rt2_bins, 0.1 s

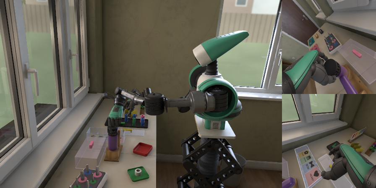R 541 -187 936, 39 32 -86, 63 -78 0, 42, tips 15 8 124, 15 85 125, 6 44 74, -10 40 66, -21 39 59. L 563 92 951, 0 0 -100, -9 -100 0, 34, tips 15 -14 124, 14 -80 125, 6 -45 63, -10 -43 56, -22 -42 51. Base. Camera 274 1236 1563, 11 -94 -32, -99 -13 4

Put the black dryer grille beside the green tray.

0 128 128 128 128 128 128 145 128 128 128 128 128 128 128 128 128 128 128 128 128 128 128 127 128 133 128 128 128 205 128 128 128 128 128 128 128 128 128 128 128 128 128 128 128 128 128 128
